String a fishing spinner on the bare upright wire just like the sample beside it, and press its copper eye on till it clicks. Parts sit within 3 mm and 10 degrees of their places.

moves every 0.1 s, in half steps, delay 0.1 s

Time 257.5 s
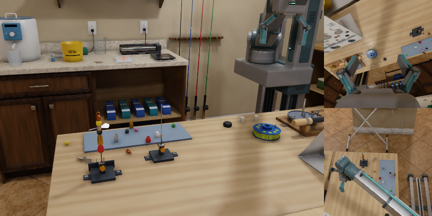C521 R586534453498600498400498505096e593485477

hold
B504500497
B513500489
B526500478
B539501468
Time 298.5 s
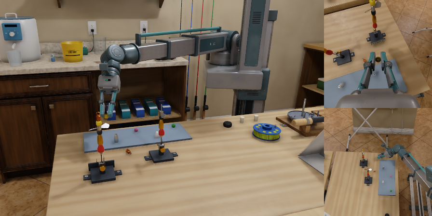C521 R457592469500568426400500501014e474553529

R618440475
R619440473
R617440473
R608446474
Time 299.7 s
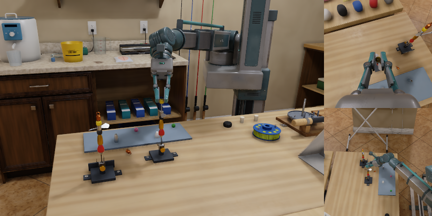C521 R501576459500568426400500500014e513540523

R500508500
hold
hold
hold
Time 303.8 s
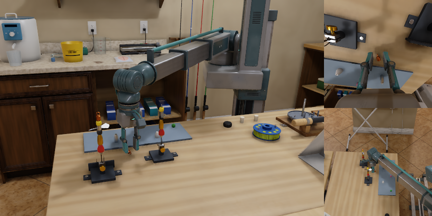C521 R475620460500600500414500449026e487562482

R505512504500472500500
R504516502500470500500
R501524502500478500500
R501528502500488500500
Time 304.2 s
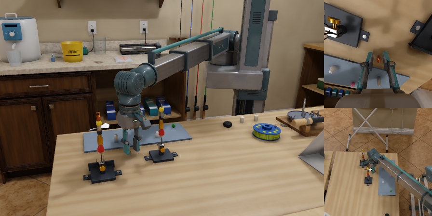C521 R476622461500600500423500436026e488564482

R500522500
R500512500
hold
R500504500500500500474
hold
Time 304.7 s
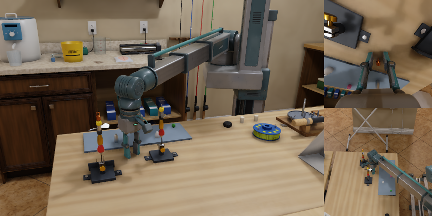C521 R476625461500600500425500433026e488567482

hold
hold
hold
hold
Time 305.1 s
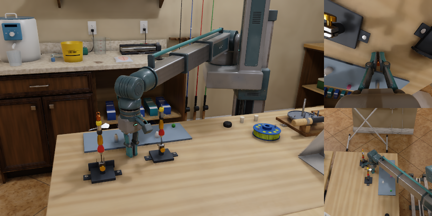C521 R476626461500600500426500433002e488567482

hold
hold
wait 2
R502476499496500498500
R502452499492502496500
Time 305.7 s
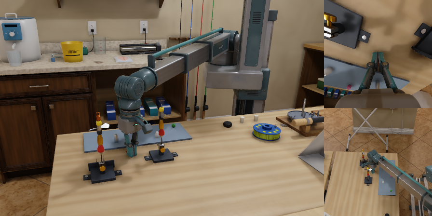C521 R476626461500600500426500433001e488567482

R503438498483504489500
R503440498472506483500
R505446497466508477500
R506446498463508477500
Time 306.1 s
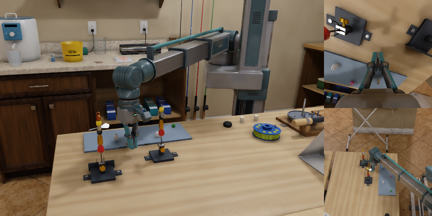C521 R477617460506599491424499435001e486560487

R508446497463508477500
R509448499461508478500
R511448498460508476500
R513448498460508476500
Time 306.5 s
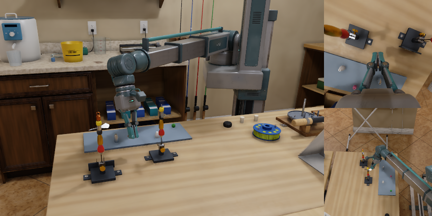C521 R478607460518593469421495439001e481554498

R518448498463506477500
R521448498463506477500
R522448500463508477500
R523450502462508475500
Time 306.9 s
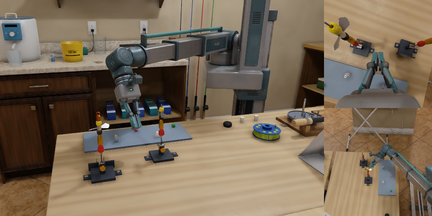C521 R481598459529580447417493444001e479553509

R524450501461508478500
R524452501461508478500
R527452501463508477500
R529454500462508475500
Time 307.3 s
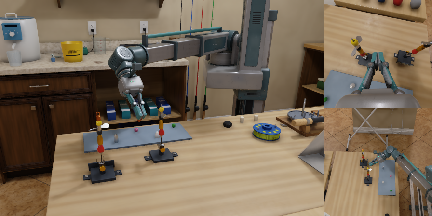C521 R485589460536561429414493450001e480555519

R532454501462508475500
R532454501461508478500
R533454502461506478500
R533456502461506478500
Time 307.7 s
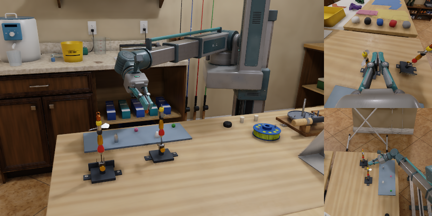C521 R490581460540537416410495456001e484559527

R534458504463508477500
R534462504463508477500
R534476504471506481500
R528496503479504487500
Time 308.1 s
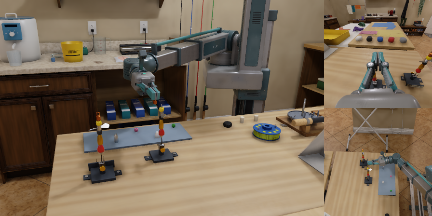C521 R496573460539511409408498461001e490565532

R518510502488502493500
R508516502
R503518501
R500516500
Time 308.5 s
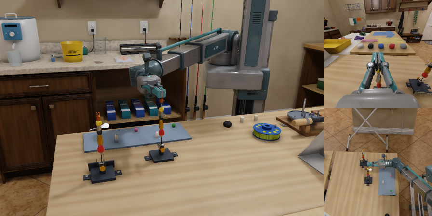C521 R500573461538500407407500462001e494571533

R500510500
R500506500
hold
hold
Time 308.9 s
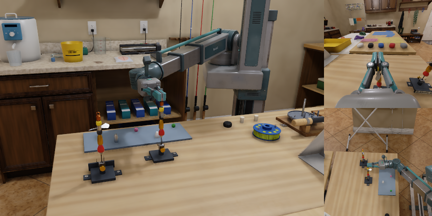C521 R500576461538500407407500462001e494573533

hold
R500502500
R500504500
R500510500
R500514500
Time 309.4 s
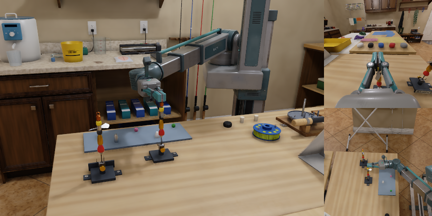C521 R500576461538500407407500462001e494573533

R500518500
R500522500
R500524500
R500526500
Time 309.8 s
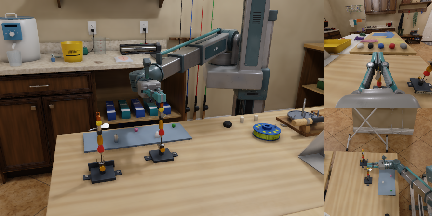C521 R500577461537498407407500463002e494575533

hold
hold
R500518500
R500510500
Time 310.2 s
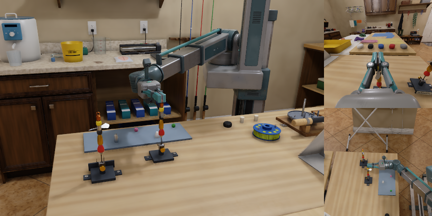C521 R500577461537497407407500463001e494576533

R500504500
R500498500
R500496500
hold
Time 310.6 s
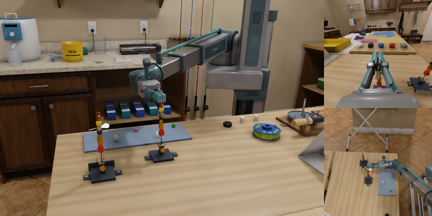C521 R500577461538499407407500462001e494574533

hold
R500498500
R500500500500500500526
hold
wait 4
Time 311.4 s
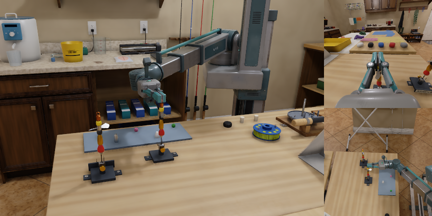C521 R500577461538500407407500462001e494574533

hold
hold
hold
hold
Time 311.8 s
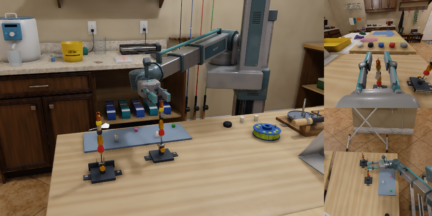C521 R500577461538500407407500462032e494574533

R498500504
R489498527
R477494556
R467490587
R461488603
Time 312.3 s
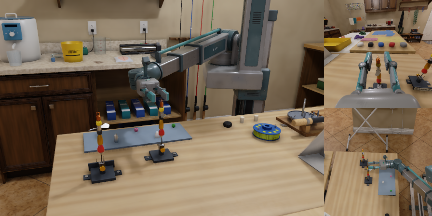C521 R498576465538500407407500462032e492573537

R462490598
R468492579
R480494549
R489496527
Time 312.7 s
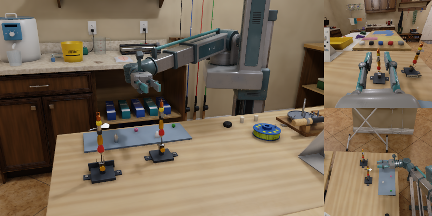C521 R492575482538500407407500462032e488572552

hold
R498500504
hold
hold
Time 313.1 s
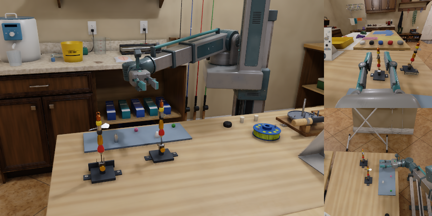C521 R490574485538500407407500462032e487571555

hold
hold
hold
hold
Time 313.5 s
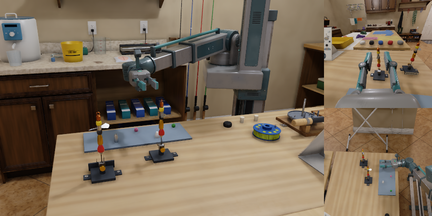C521 R490574485538500407407500462032e487571555

hold
hold
hold
hold
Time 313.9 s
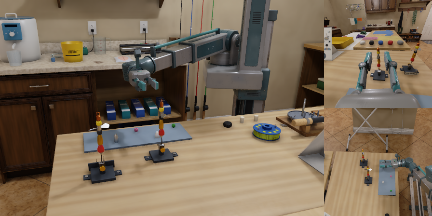C521 R490574485538500407407500462032e487571555

done
